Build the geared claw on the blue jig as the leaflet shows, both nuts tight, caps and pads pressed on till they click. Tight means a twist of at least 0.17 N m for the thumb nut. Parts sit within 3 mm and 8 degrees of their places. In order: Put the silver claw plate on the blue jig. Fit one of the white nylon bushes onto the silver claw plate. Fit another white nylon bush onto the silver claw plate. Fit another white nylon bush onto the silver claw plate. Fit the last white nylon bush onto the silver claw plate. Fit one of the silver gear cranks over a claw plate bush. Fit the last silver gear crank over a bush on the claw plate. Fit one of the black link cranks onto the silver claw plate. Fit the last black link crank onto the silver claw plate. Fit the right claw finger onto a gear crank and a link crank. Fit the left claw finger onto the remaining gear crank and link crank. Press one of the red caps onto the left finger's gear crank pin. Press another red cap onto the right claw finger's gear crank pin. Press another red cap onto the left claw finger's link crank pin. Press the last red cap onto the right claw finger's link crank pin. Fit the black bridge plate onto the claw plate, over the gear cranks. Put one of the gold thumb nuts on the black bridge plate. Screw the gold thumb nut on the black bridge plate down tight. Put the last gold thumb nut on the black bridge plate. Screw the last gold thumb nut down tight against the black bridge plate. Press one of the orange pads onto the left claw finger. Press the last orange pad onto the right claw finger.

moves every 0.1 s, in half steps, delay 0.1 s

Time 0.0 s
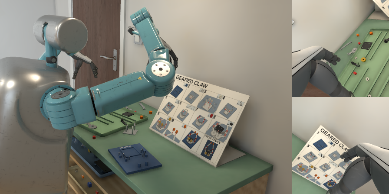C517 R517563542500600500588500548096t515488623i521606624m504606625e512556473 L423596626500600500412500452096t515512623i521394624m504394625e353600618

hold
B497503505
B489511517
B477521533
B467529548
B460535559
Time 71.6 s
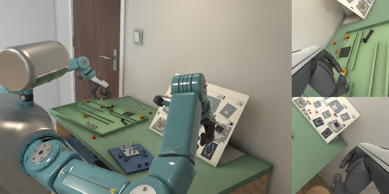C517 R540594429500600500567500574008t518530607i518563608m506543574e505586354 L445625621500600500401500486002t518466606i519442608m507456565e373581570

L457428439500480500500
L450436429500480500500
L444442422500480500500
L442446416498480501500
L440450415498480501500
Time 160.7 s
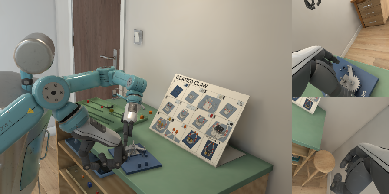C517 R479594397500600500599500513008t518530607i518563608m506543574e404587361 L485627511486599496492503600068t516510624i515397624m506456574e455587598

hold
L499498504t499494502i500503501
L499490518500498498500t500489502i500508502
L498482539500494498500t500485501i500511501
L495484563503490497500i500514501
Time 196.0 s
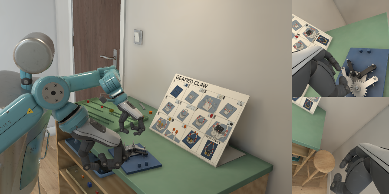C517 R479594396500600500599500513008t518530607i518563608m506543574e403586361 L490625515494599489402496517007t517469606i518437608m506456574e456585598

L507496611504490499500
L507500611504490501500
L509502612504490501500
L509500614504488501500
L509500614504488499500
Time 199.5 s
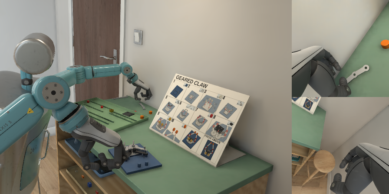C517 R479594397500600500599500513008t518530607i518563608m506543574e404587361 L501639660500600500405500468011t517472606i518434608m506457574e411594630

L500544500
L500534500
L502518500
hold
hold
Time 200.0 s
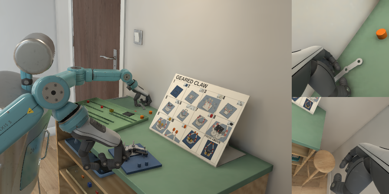C517 R479594397500600500599500513008t518530607i518563608m506543574e404587361 L501647660500600500405500468011t517472606i518435607m506457574e410596630

L500502500
hold
Li499499501
L500504500
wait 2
Lt500495500i500504501
hold
L500504500i500505500
Li500505500
Lt500499500i500505500
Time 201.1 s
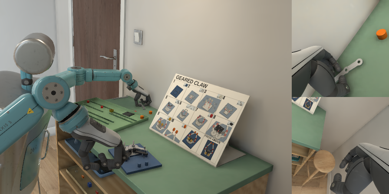C517 R479594397500600500599500513008t518530607i518563608m506543574e404587361 L502647660500600500405500468004t517467606i518439607m506457574e410596630

Lt500498500i500504500
Lt500498500i500504500
Lt500501500i500501500
L500502500t501499499i501502499m500500498
Lt501497498i501504498m500500497
Lm500500497
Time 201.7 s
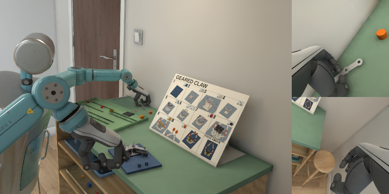C517 R479594397500600500599500513008t518530607i518563608m506543574e404587361 L502647660500600500405500468002t517467606i519443607m506457574e410596630

Lt500496498i500504498m500500497
Lt500495498i500505498m500500497
Lm500500497
Li501505498m500500497
L500494500t500493497i501507497m500500497
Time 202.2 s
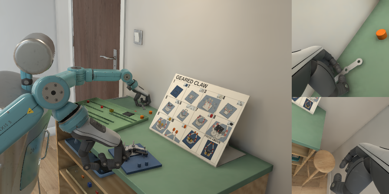C517 R479594397500600500599500513008t518530607i518563608m506543574e404587361 L502647660500600500405500468001t518466606i518443607m507457569e410596630

L500480500m500500497
L500458500t501491496i502508496m500500497
L500440500i502509495m500499498
L500436500t501490495m500499498
L500442500i501510495
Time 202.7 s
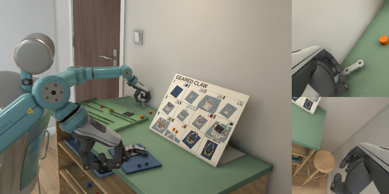C517 R479594397500600500599500513008t518530607i518563608m506543574e404587361 L501640660500600500405500468001t518466606i519443608m507456564e410595630

L500460500
L500480500
hold
hold
hold
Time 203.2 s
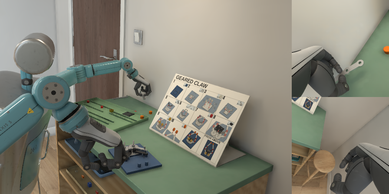C517 R479594397500600500599500513008t518530607i518563608m506543574e404587361 L501631660500600500405500468001t518466607i518443608m507456563e411594629

L500492485500506500500
L498486468500516500500
L497484448500524500500
L497488431500530500500
L496494419500534502500
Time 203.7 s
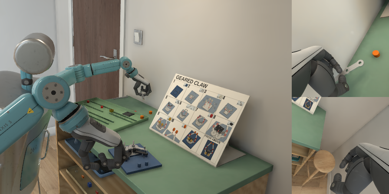C517 R479594397500600500599500513008t518530607i518563608m506543574e404587361 L501629654500600500402500478001t517466607i518443608m507456563e410593630

L493496412500538502500
L494498410498538501500
L493498412498538501500
L493500412500538502500
L494500410500540502500
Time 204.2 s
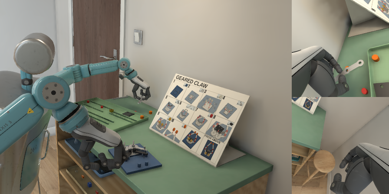C517 R479594397500600500599500513008t518530607i518563608m506543574e404587361 L499627629499600501401499514001t518466607i518443609m507456563e406594630

L494500410498540501500
L496500410498538501500
L496500410500538502500
L496500410500538502500e521492497
L494500410498538501500
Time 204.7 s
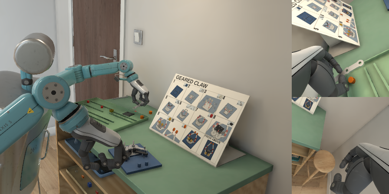C517 R479594397500600500599500513008t518530607i518563608m506543574e404587361 L498628605498600501412498548001t518466607i518443609m507456563e409594630

L494498410498538501500
L494502410499538504500
L496502410499538504500
L495500412498538501500
L493500412498538501500
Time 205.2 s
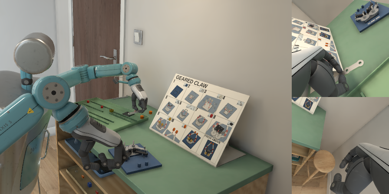C517 R479594397500600500599500513008t518530607i518563608m506543574e404586361 L496628582497600501434497575001t518466607i518443609m507456563e418593627

L494500410498538501500e549494479
L494500410500538502500e552490474
L496498410500538502500
L494500410498538501500
L494502410498538501500t501490495i502510493m500499499
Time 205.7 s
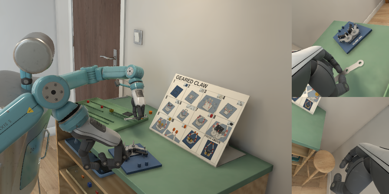C517 R479594397501600500599499513008t518530607i518563608m506543574e403586361 L495627558496600502463497593001t518466607i518443609m507456563e431591621

L495500412498538501500
L493500412498538501500
L494500410498538501500e562496443
L494500410498538501500e558494440
L496498410498536501500e558496432
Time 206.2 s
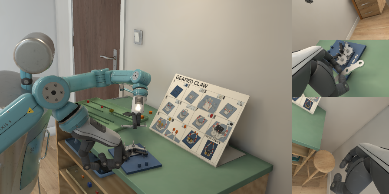C517 R479594397500600500599500513008t518530607i518563608m506543574e403586361 L493628535495600502498498600002t518466607i518443608m507455562e447592609

L495500412498536501500e555500427
L494500410498538501500e551500422
L494502410500538502500
L494502410500538502500
L493506412498538501500
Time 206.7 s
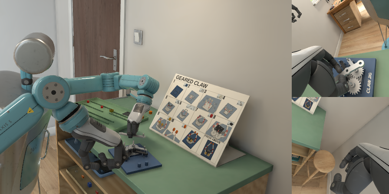C517 R479594397500600500599500513008t518530607i518563608m506543574e404586361 L492628511494600503532499595002t518466607i518443608m507455562e461592589

L495510414498536501500
L495516420498534501500
L496522433498530501500e515506417
L498532460498520500500
L500534484
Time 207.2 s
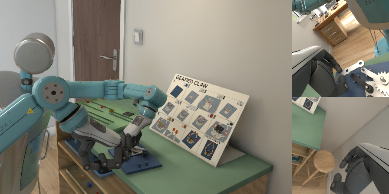C517 R479594396500600500599500513008t518530607i518563608m506543574e404586361 L490632491493600502559502581002t518466607i518443608m507455562e468594564

L499524498500502500500
hold
L500502500
hold
hold
L500500498505502503500
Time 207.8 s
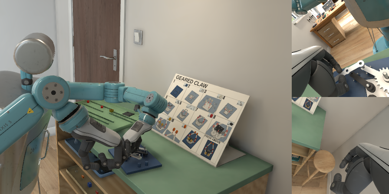C517 R479594397500600500599500513008t518530607i518563608m506543574e404587361 L490636490493600503560502580002t518466607i518443608m507455562e469596562

L500502498509504506500
L499504498507504506500
L500504500
L500508502
L500510500
